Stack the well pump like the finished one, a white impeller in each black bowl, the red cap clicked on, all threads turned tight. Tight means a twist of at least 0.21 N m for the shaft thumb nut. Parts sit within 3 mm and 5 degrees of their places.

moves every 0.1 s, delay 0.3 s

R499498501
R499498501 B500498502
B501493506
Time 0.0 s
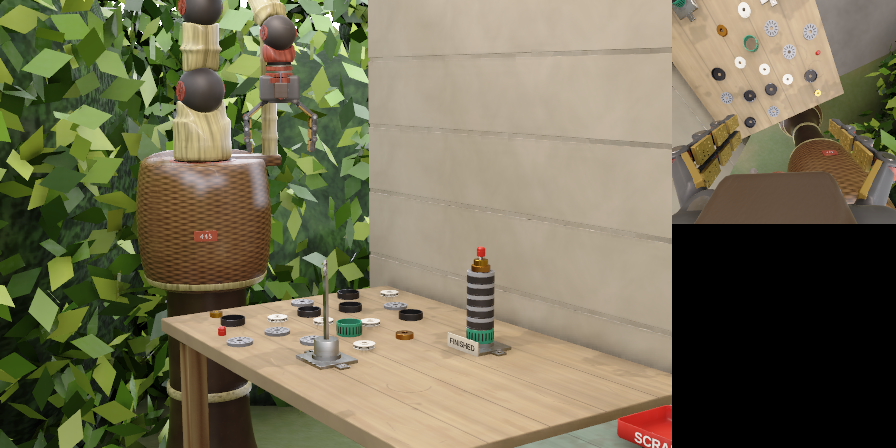C509 R462551828500600500401500485132e420412895

B503486513
B504479519
B505472525
B507466531
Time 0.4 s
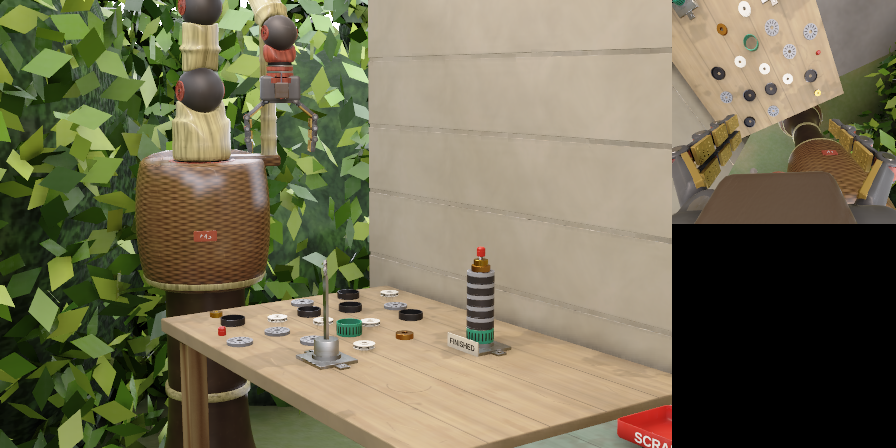C509 R462551829500600500401500484132e420412895

B509460538
B510454543
B511449547
B512444552
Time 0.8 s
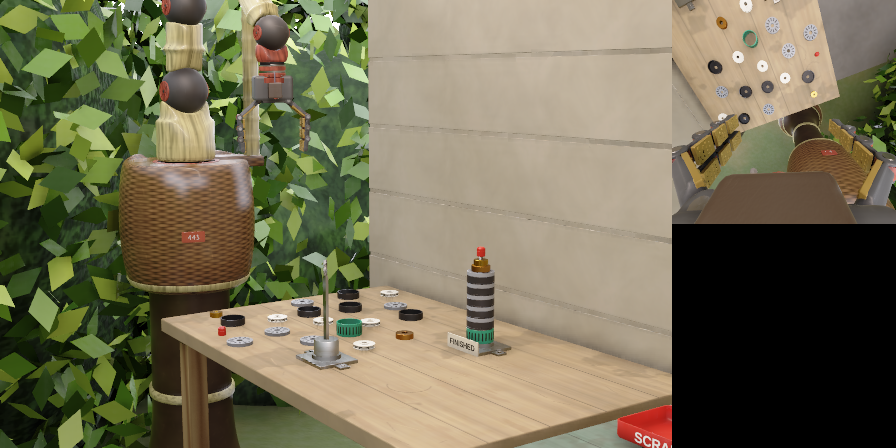C509 R457550829500600500403500476132e411412892

B514440556
B515437559
B515434561
R499499500 B516431564
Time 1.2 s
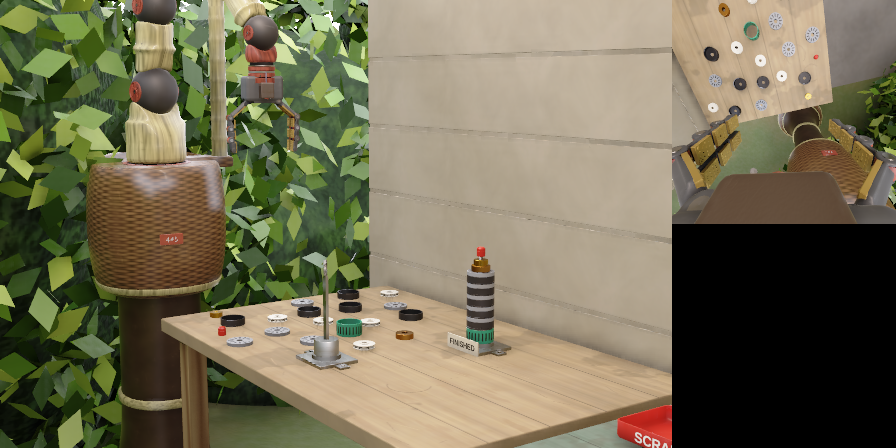C509 R451551830500600500407500462132e396412886

B517430565
B517429566
B517429566
B517429566
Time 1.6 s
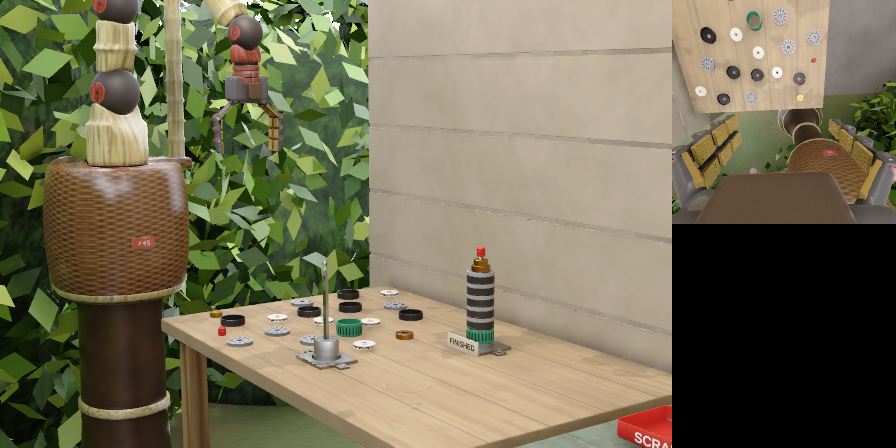C509 R442550829500600499416500446132e378412874

B516430565
B516432564
B515435561
B514438558
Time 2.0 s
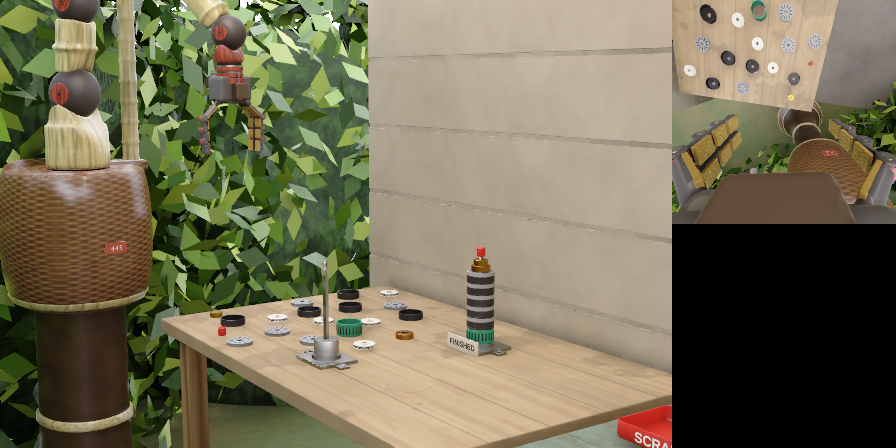C509 R432551826500600500428500430132e362412858

B513441554
B512446550
B511451546
B510456541
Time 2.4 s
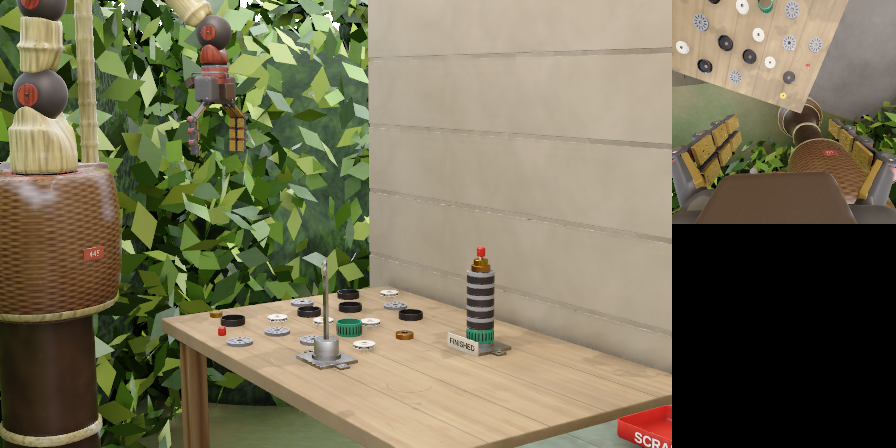C509 R425551822500600500442500418132e349412840

B508462535
B506468529
B505475523
B504482517
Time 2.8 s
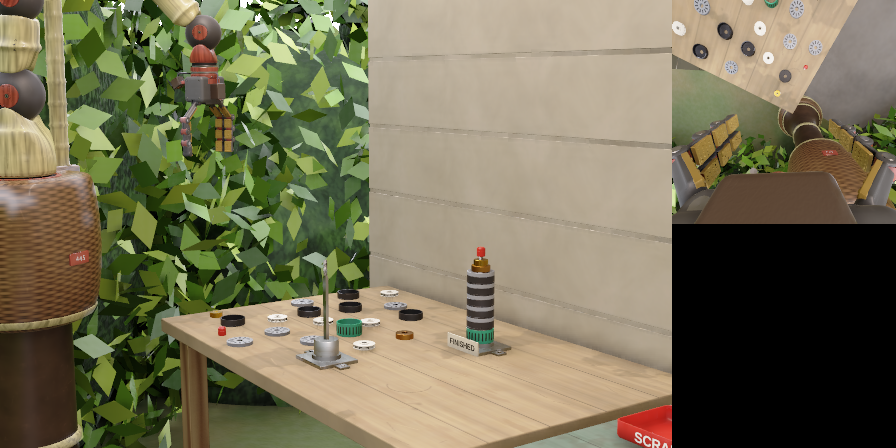C509 R420551818500600500453500412132e342412826

B502488511
hold
B503496506
B507492513
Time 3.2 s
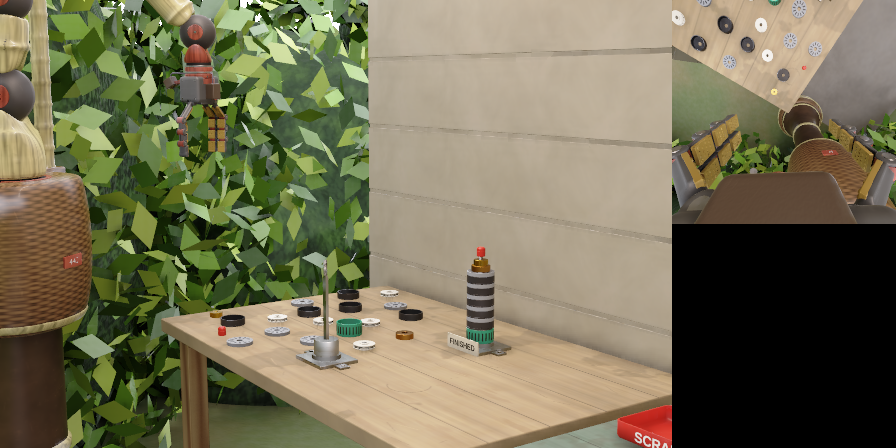C509 R417550816500600500459500409132e339412818

B512485523
B517479533
B522474543
B527469551
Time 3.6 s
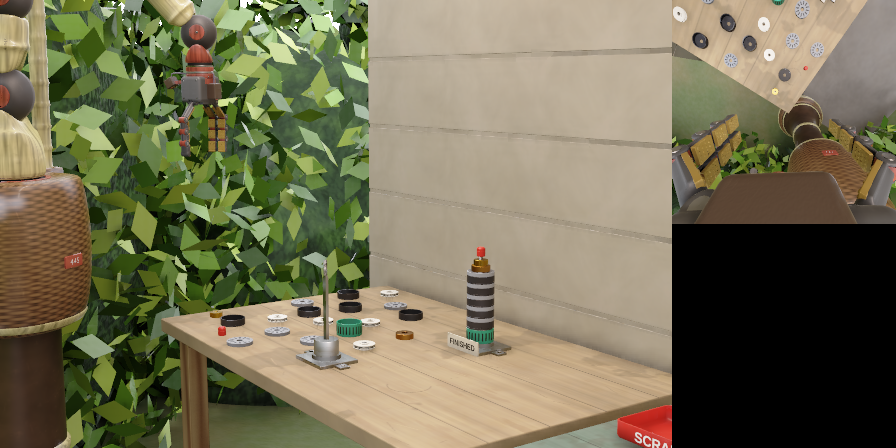C509 R418551817500600499462499408132e339412815

B531464558
B534460565
B538457571
B541455575
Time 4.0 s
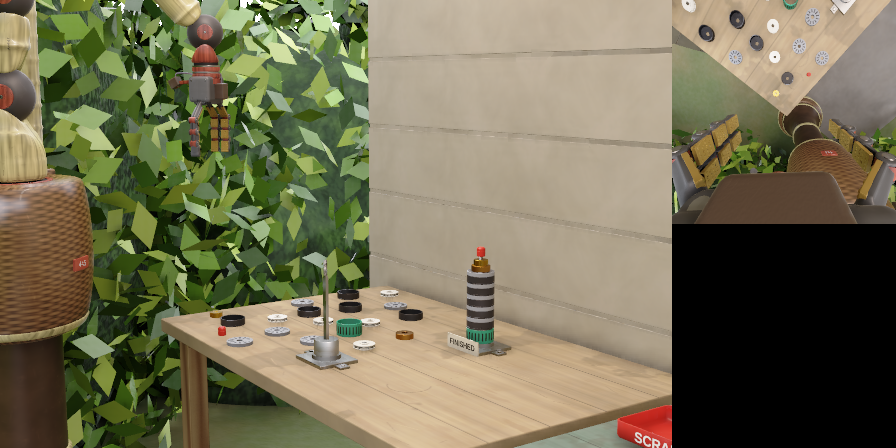C509 R422550817500600500475500403132e344412807

B543453578
B544451581
B544450582
B544451581
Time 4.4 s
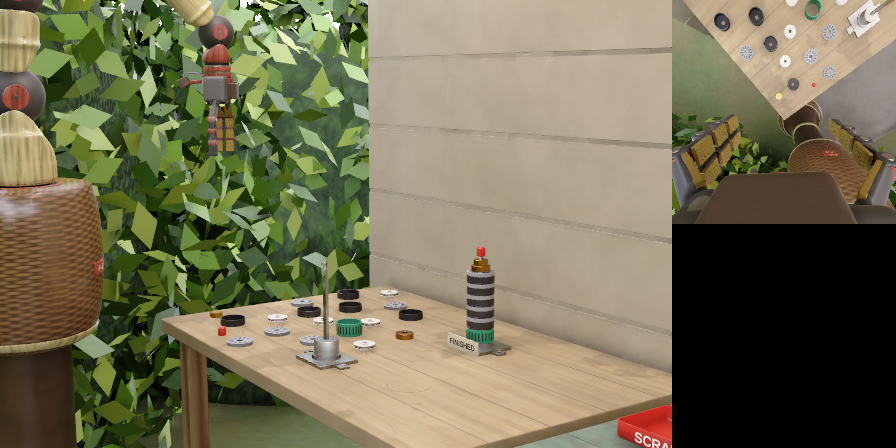C509 R428550821500600500496500400132e354412794

B543452580
B542453577
B540456573
B537459568
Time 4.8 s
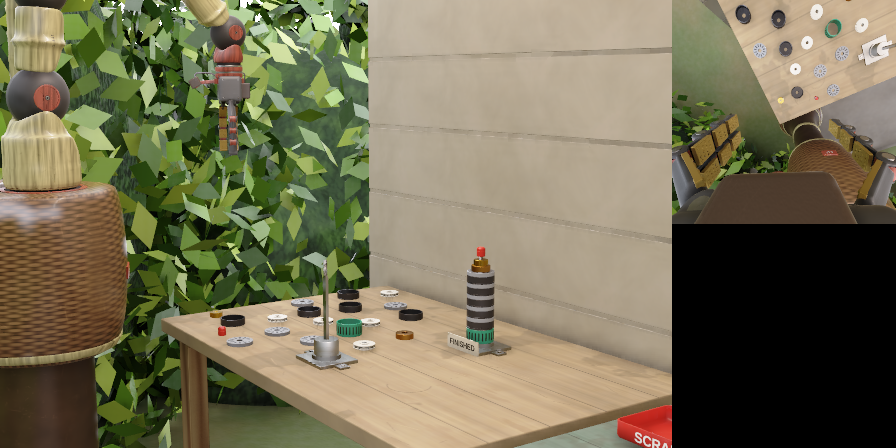C509 R434550825500600500520500402132e368412782

B533462562
B529466555
B524471547
B520476538
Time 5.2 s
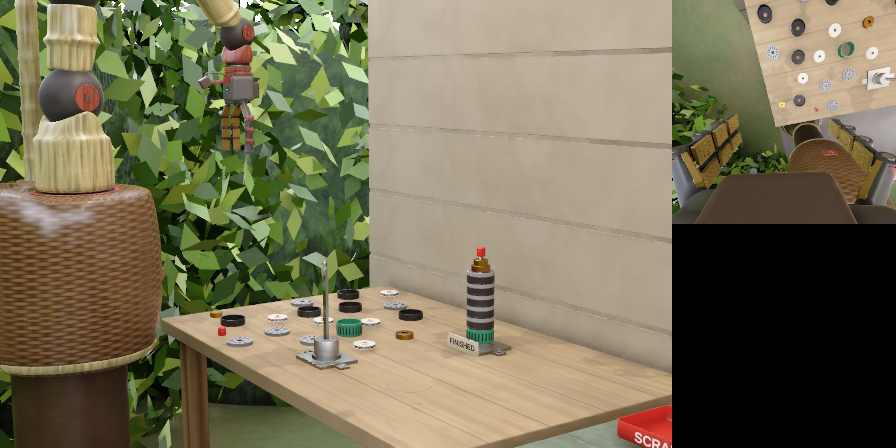C509 R439551831500600500541500409132e383412774

B515482529
B510488519
B505494509
hold
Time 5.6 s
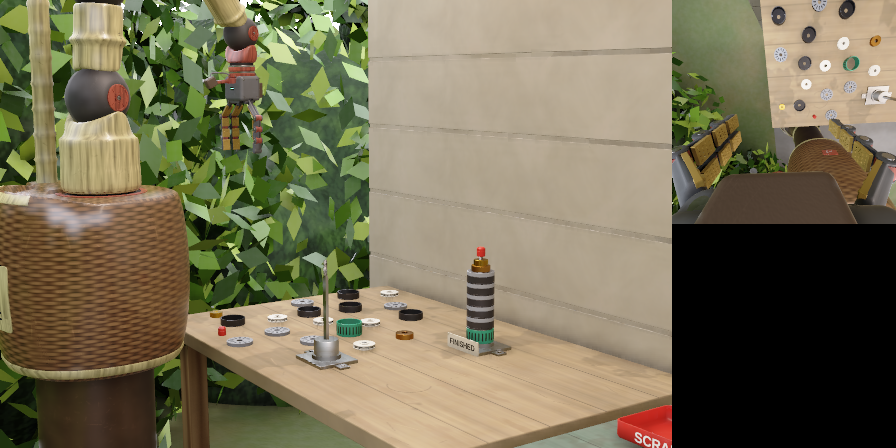C509 R441551835500600500552500415132e394412771

hold
hold
hold
hold
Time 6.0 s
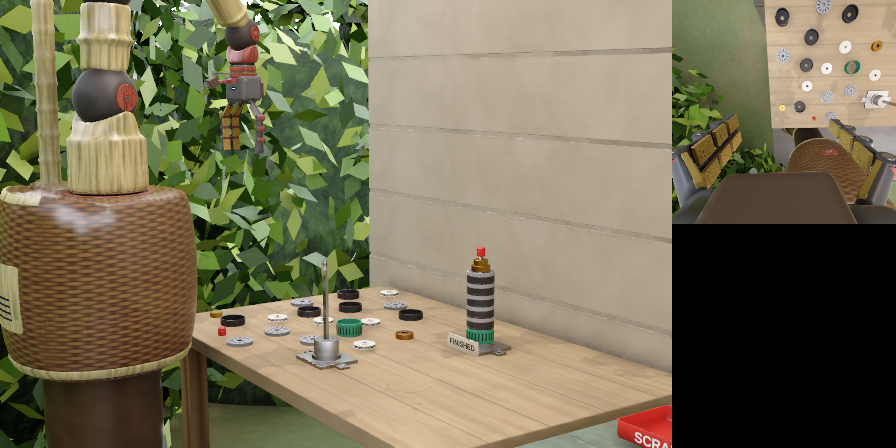C509 R441551836500600500554500416132e397412770

hold
hold
hold
R504504494500500501460
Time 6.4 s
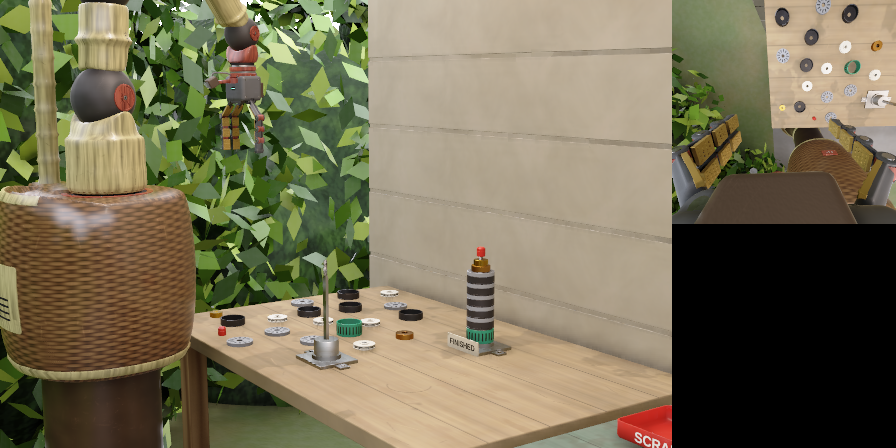C509 R441551836500600500554500416132e397412770

R511511489499500501460
R521522482498500502460
R529531476498500503500
R532536472498500504500
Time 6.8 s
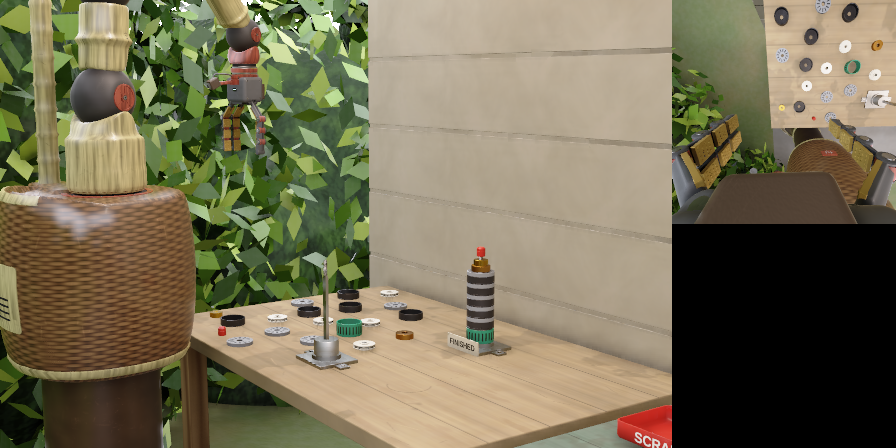C509 R442552835499600500554500416132e398412771

R533535472498500503460
R532535471497500503460
R531535471497500503464
R532536472497500503500
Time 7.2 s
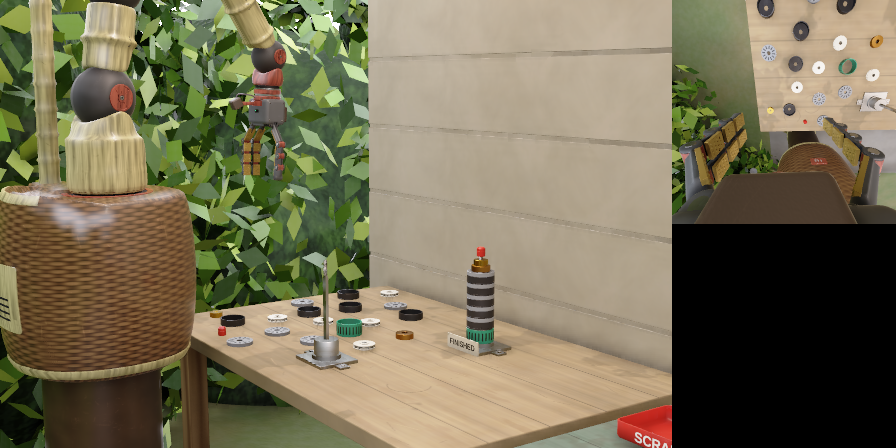C509 R455566825494600497554501416115e409417776

R533536472497500503500
R533536472497500503500
R533536472498500502500
R532536472498500502500
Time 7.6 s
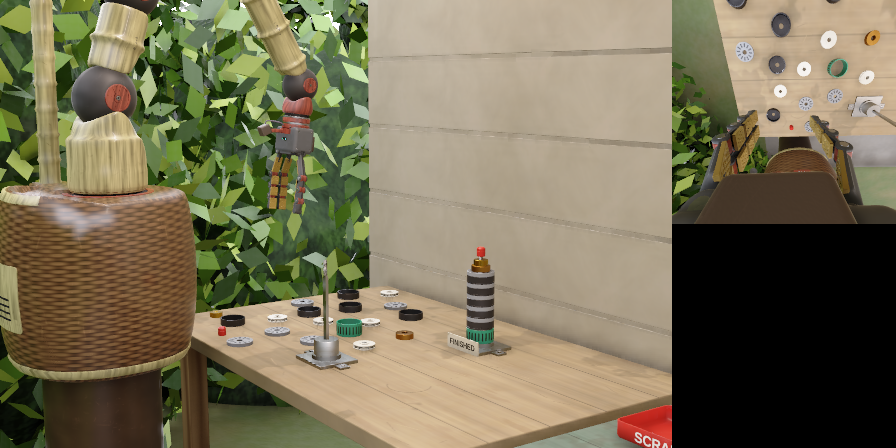C509 R469582813487599492554501416078e426427780

R532536472497500503500
R533536472497500503500
R533536473497500503500
R532537474497500502500
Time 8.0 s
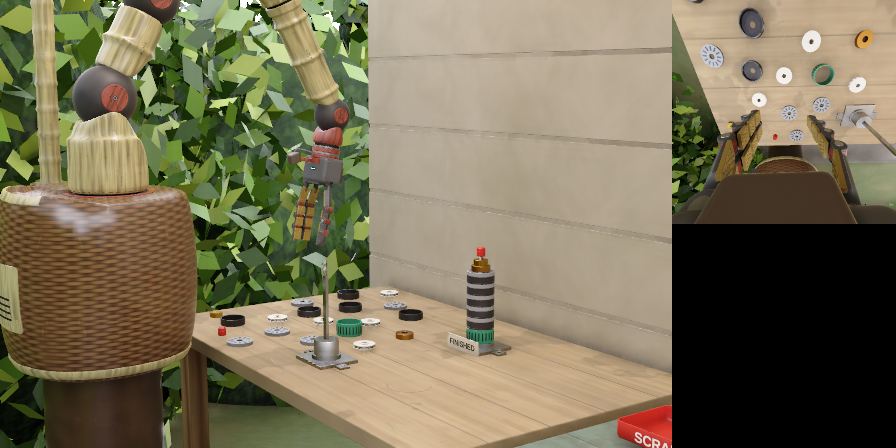C509 R483598802481598489554501416074e444440781

R529539475497499502500
R524539479498499502500
R518536485499500501500
R510527491
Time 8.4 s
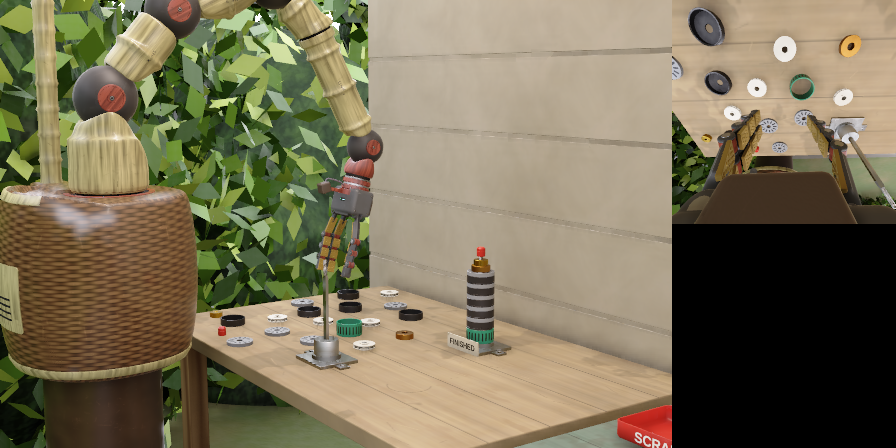C509 R497615791476596485554501416074e461457779

R503517497
R500506500
hold
hold
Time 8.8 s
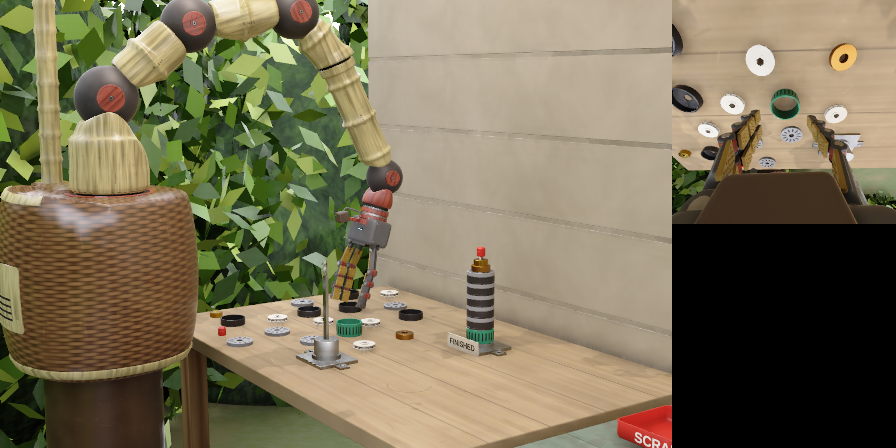C509 R504629785473595484554501416074e471472777

hold
hold
hold
hold
R498497499
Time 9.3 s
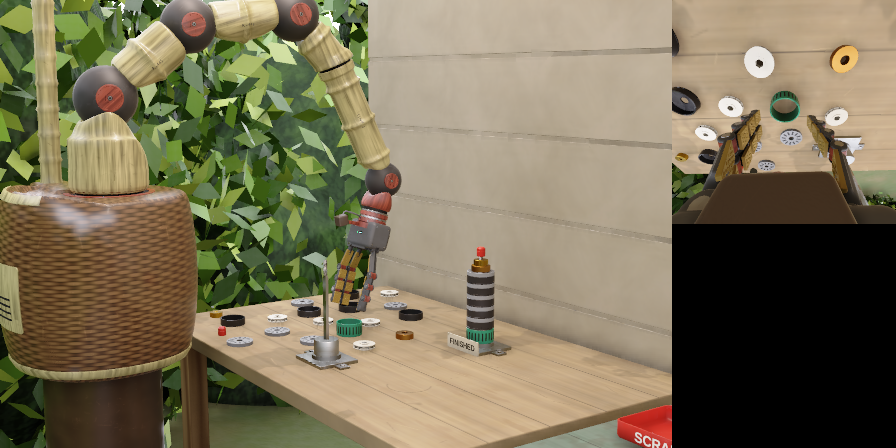C509 R504630785474595484554500416074e471474777

hold
hold
hold
hold
hold
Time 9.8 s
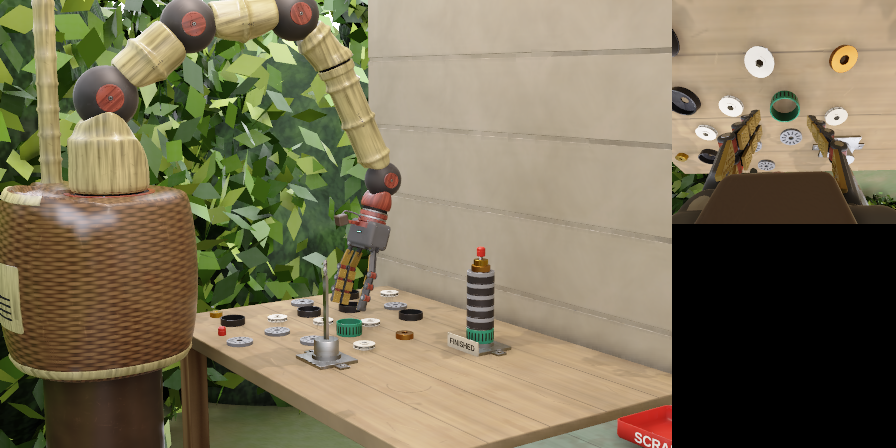C509 R504630785474595484554500416074e471473777

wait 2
R499505499500498500500
R498513498500495500500
R498519497499494500500
R499520498500494500500
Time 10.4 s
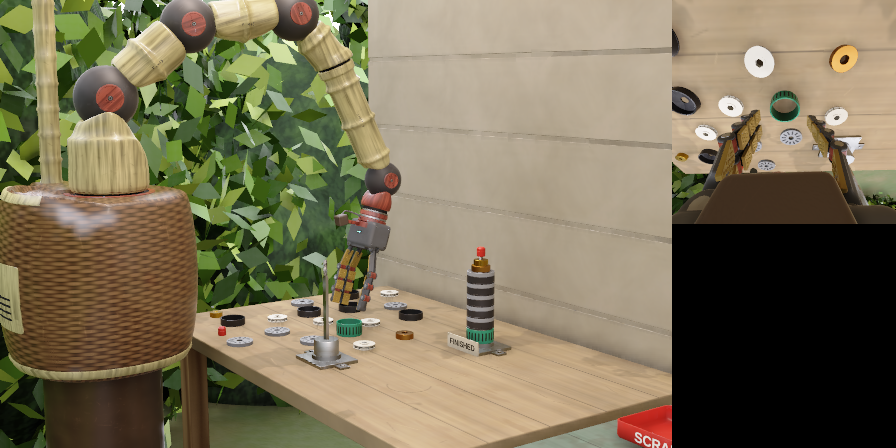C509 R504630785474595484554500416074e471473777

R498515499
R498508499500499499500
R499503499
hold
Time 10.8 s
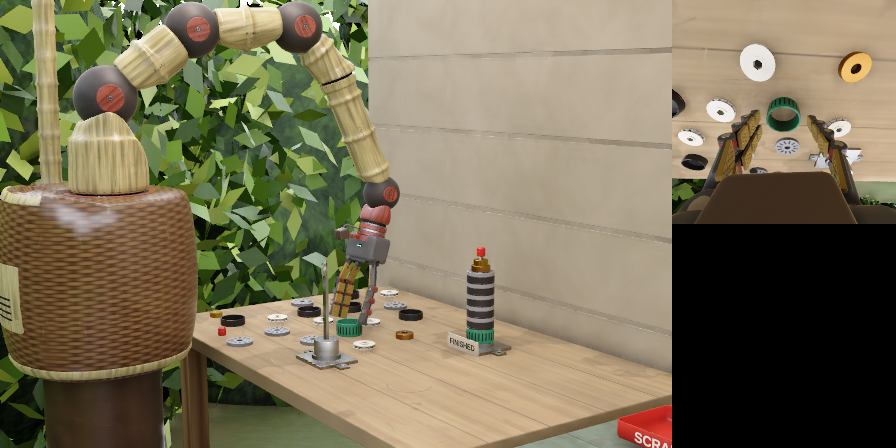C509 R503639784475595481561501421074e473480779

hold
R499498500500500500480
hold
hold
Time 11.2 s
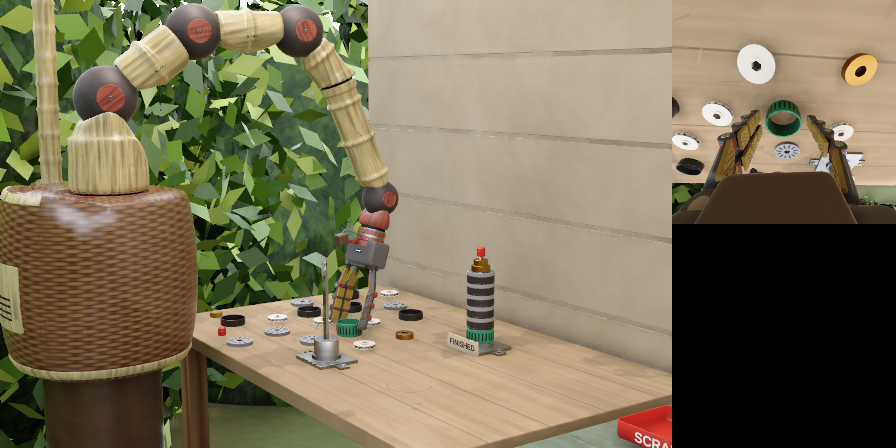C509 R503641784476595481561500421074e473482779

hold
hold
hold
hold
hold
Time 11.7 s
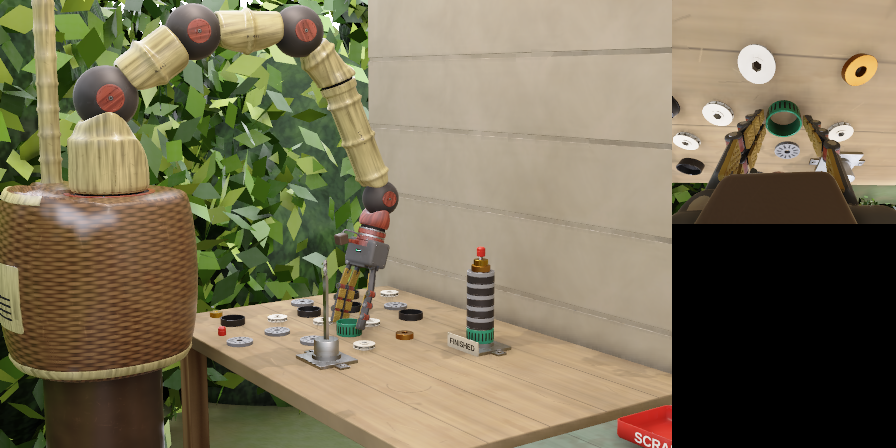C509 R503641784475595481561500421058e473482779

R499491499500500500497
R499481497500500500497
R498467492
R495458485
R495452480
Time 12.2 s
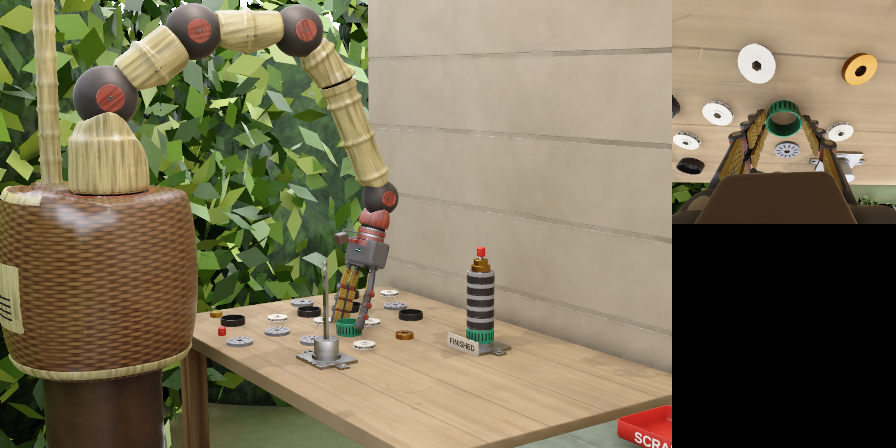C509 R503640784475595481561500421057e473481779

R494452476
R494453474
R494454473
R494454473
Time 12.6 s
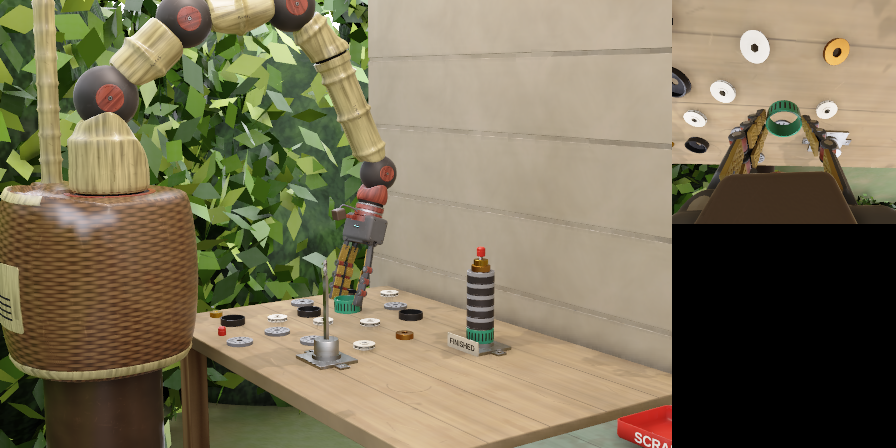C509 R502623778476595481561500421056e468466774

R492455471
R491458467
R491462462
R490469457
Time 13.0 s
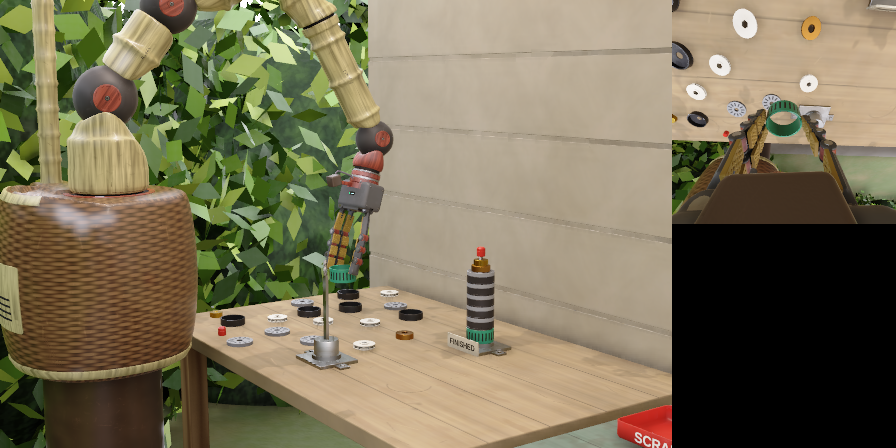C509 R499604767476595481561500421056e460450765

R489476455
R489485457
R490491462
R493496473
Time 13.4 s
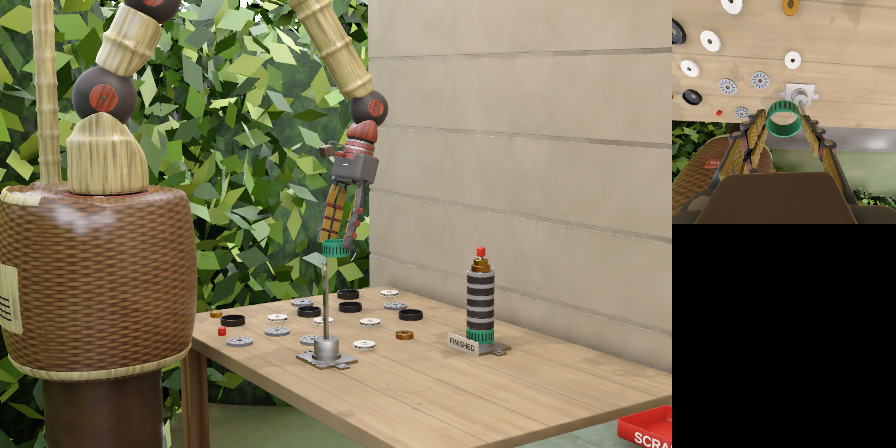C509 R496588751476595481561500421056e451437754

R495498483
R497499493
hold
hold
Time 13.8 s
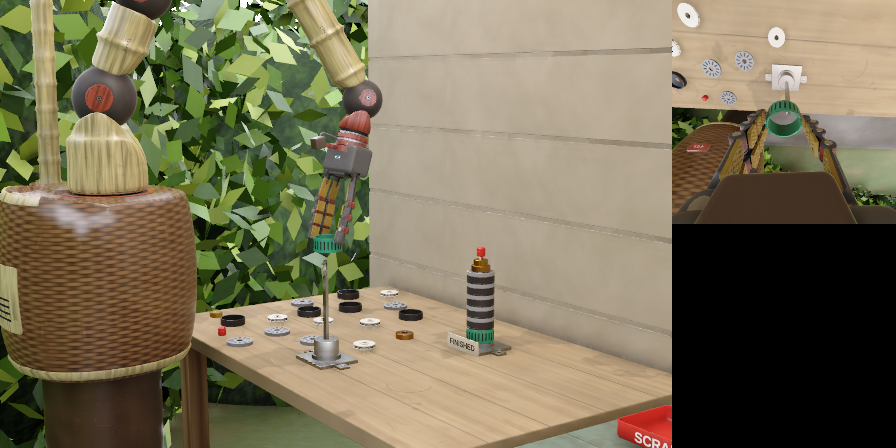C509 R492584735476595482561500421056e447433745

hold
hold
hold
hold
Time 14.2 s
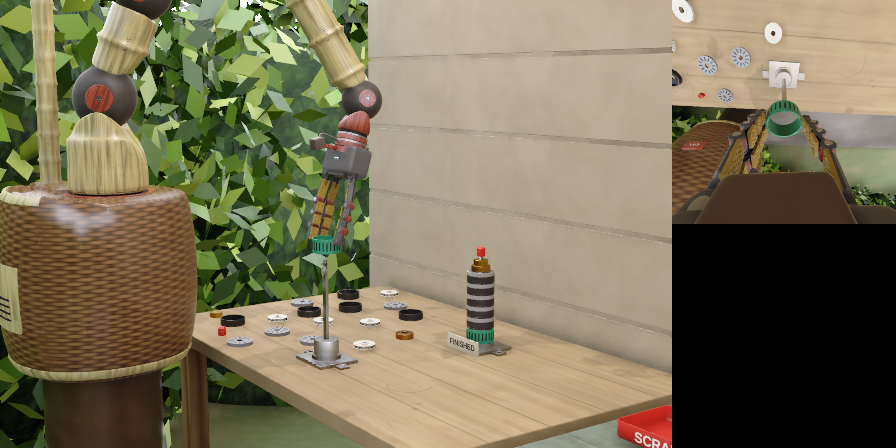C509 R491584733475595481561500421056e447433744

R497505498
R496513497
R496524497
R498531498
R498539499
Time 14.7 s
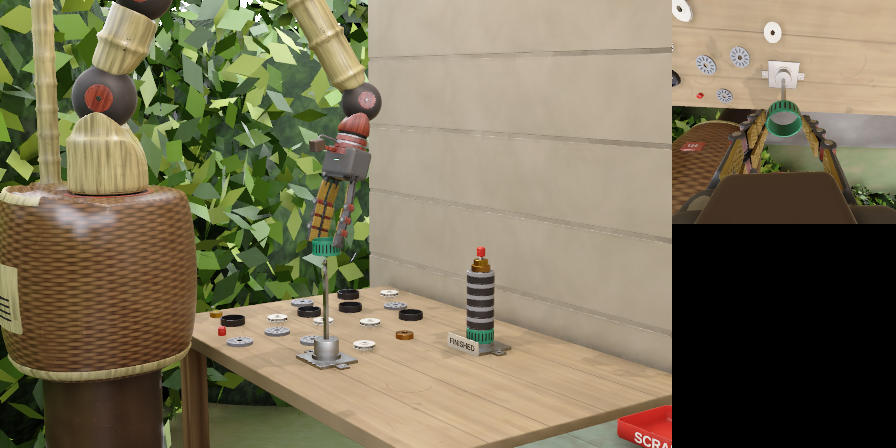C509 R491586733475595481561500421056e448434744

R498543500
R498544501
R497543501
R498540500
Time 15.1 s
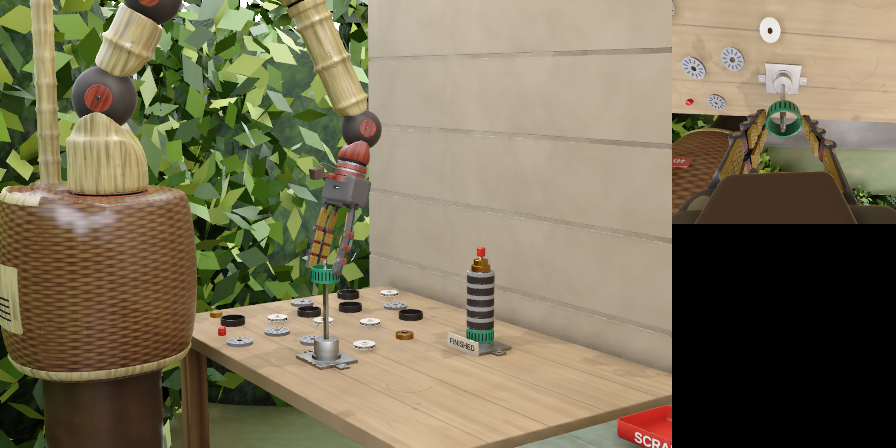C509 R491601732475595481561500421056e456442744

R498537500
R498528500
R498520500
R499513500
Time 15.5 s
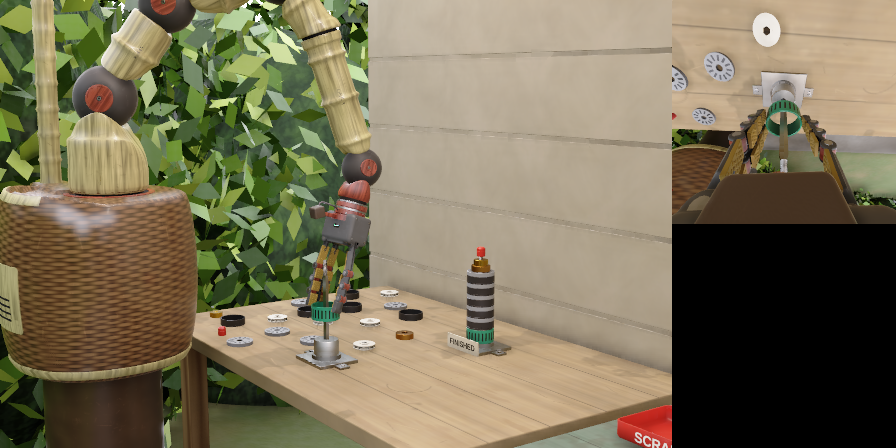C509 R491620732475595481561500421056e466457744

R498511500
R499513501
R499516501
R499514500
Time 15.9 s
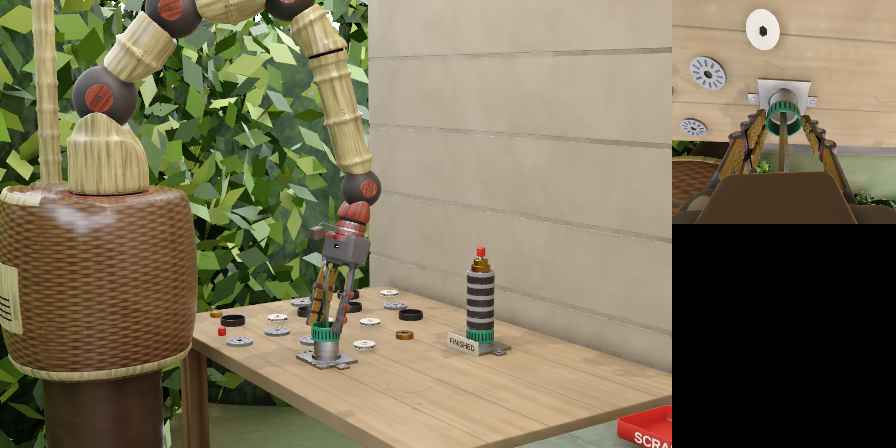C509 R490629732475595481561500421056e470465744

R498509500500500499510
R498504500
hold
hold
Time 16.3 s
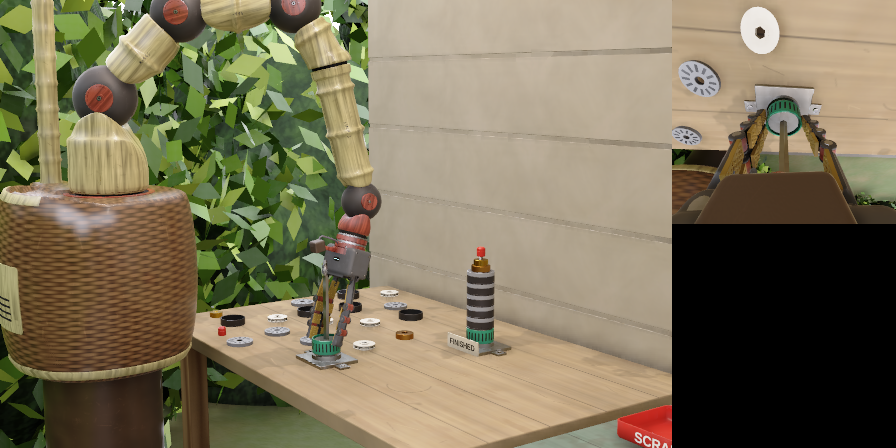C509 R491636732475595481561500421057e473471744

hold
hold
hold
hold
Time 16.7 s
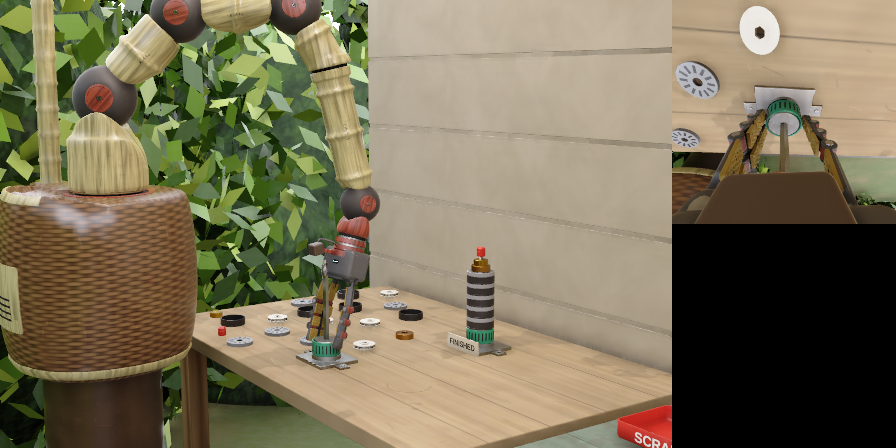C509 R490637732476595481561500421061e473472744

hold
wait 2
R499490500
R499479500
R499464500
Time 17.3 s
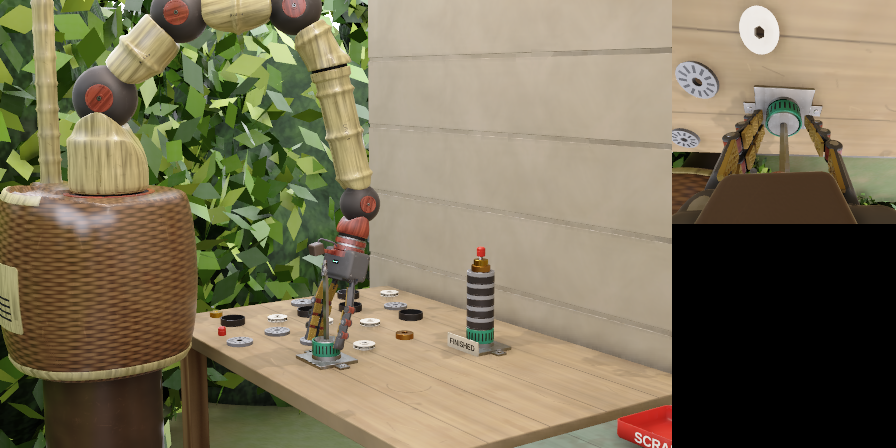C509 R490637732476595481561500421067e473472744

R497453500
R498445501
R499444501
R500443500
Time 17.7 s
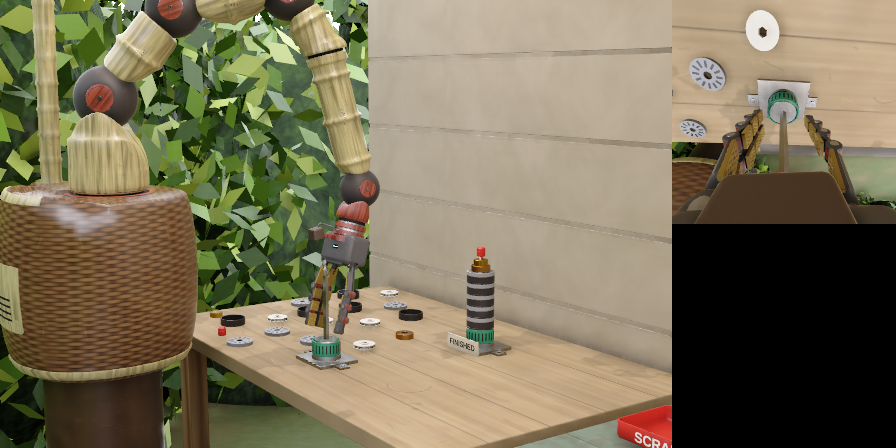C509 R491626732476595481561499421067e470465744

R499444501
R495448506
R488456514500500501500
R480470526
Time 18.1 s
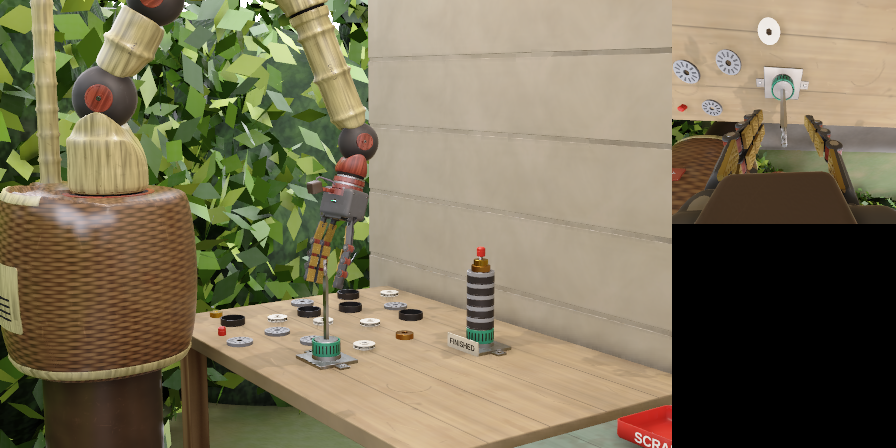C509 R490603732477595481561499421067e458446744

R473484536
R469499541
R468509543501500501507
R468516543
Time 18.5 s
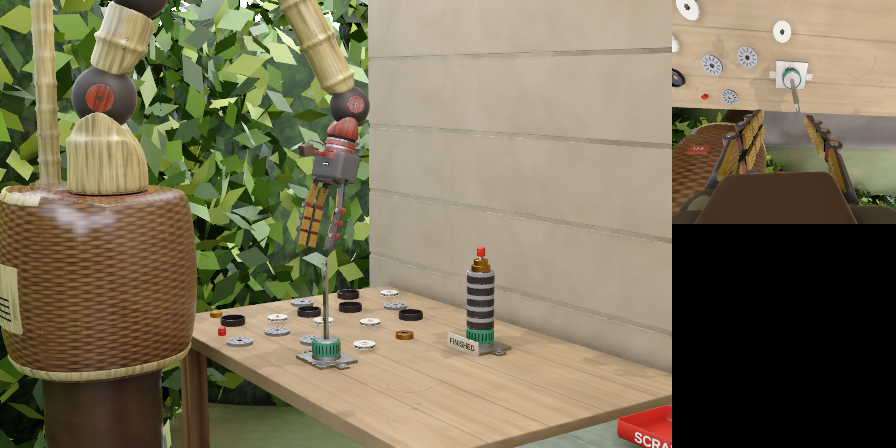C509 R485587740477595481561499421067e446433747

R469519542501500500500
R468522540
R469524540
R470525540
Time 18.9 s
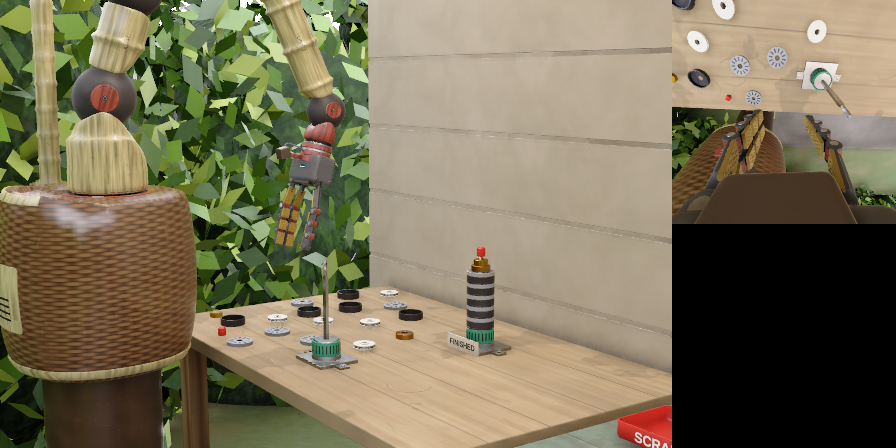C509 R472592758476595481562499421067e442432757

R470526539
R470526539
R470525539
R470525539
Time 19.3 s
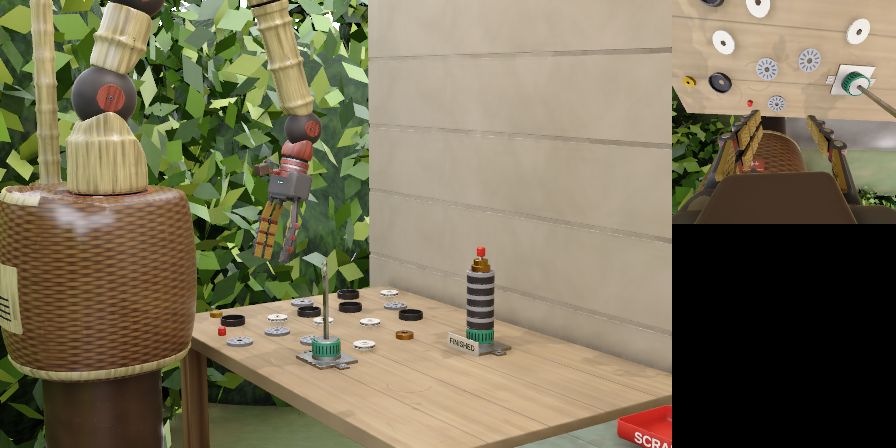C509 R460602776476595480562499421074e442438771

R470526539502501499500
R471528538
R473530535
R478532529
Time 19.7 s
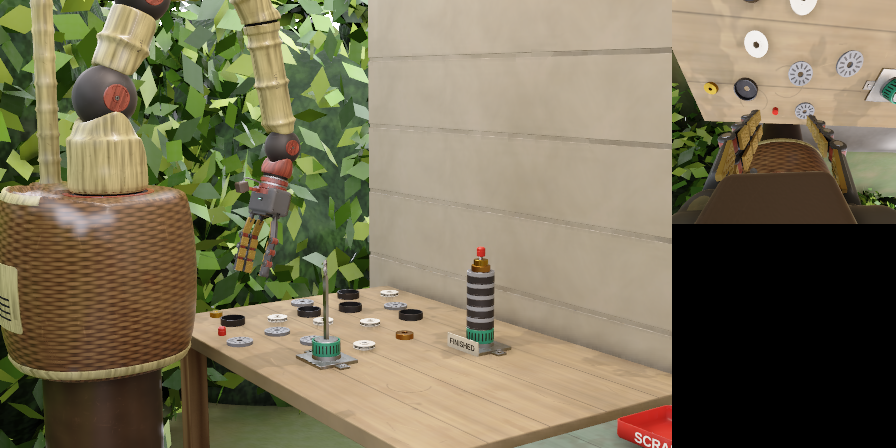C509 R447613793477595480562499421074e440446787

R483532521
R490526512
R496517504
R499507500
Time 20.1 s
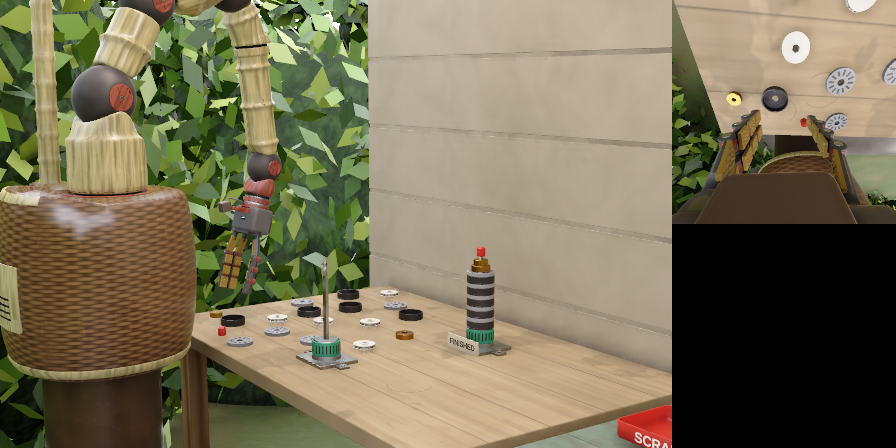C509 R437627807477595481561499421074e437457802

hold
Re508502507
hold
R500500499
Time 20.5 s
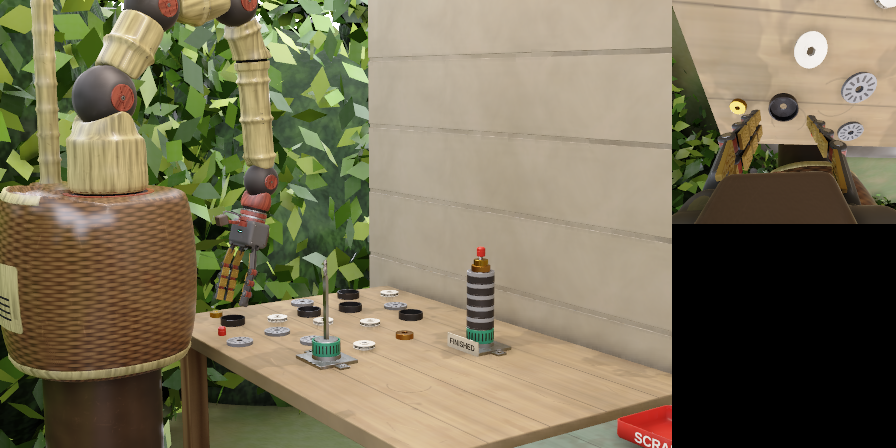C509 R435633810477596482561499421074e437464807

hold
hold
hold
R500498498
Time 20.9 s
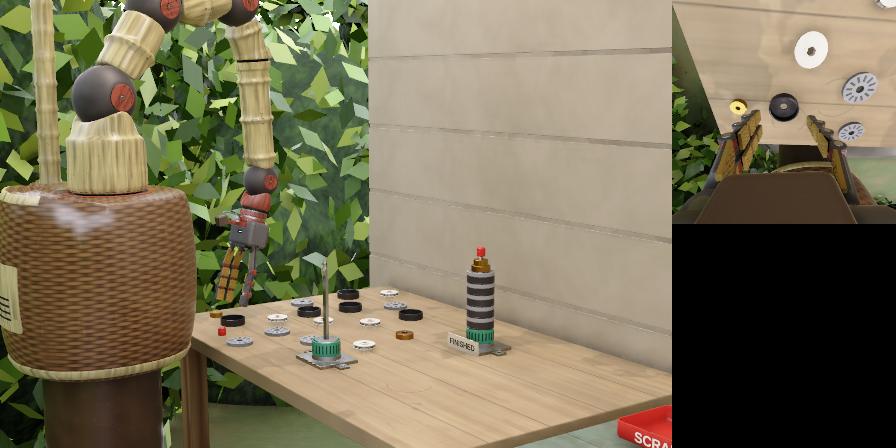C509 R435633810477596482561500421074e438464808

R501498498
hold
hold
hold
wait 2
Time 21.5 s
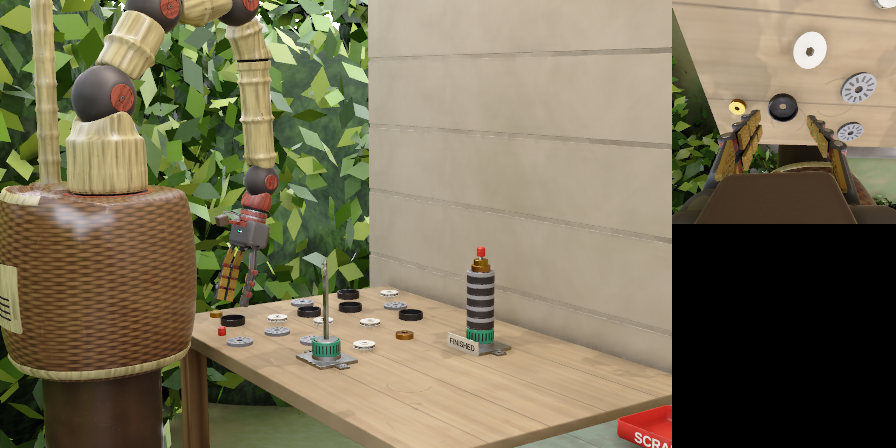C509 R436633810477596482561500421074e438464808

hold
R499505498
R498512498500501500500
R498517498500502500500
R499518499500503500500
R499514498
R499508498
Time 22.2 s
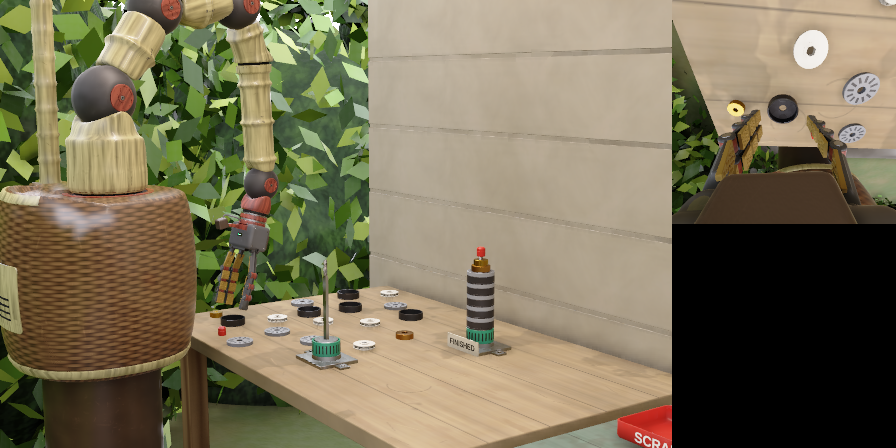C509 R435636809477596482561500420074e439467809

R499502499
hold
Re505501503
R500498499501500500480
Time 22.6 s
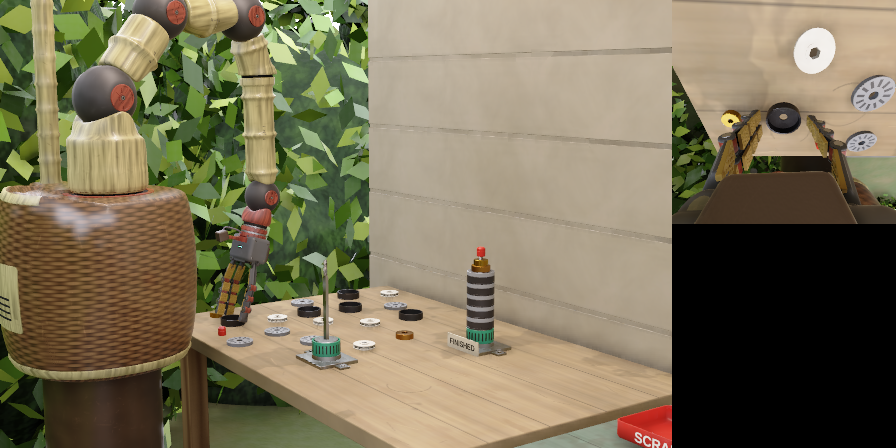C509 R435642810476595482558499419074e441473810

hold
hold
hold
hold
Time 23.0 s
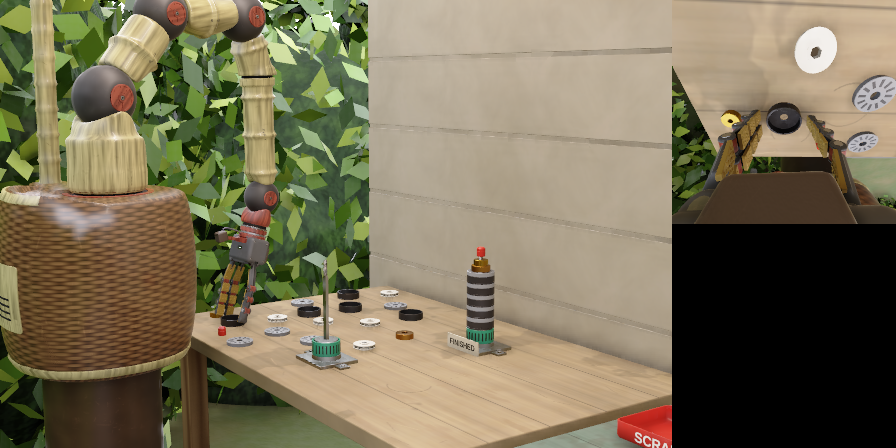C509 R435643810476596483559500419074e442473811

hold
hold
hold
R501491497500500500496
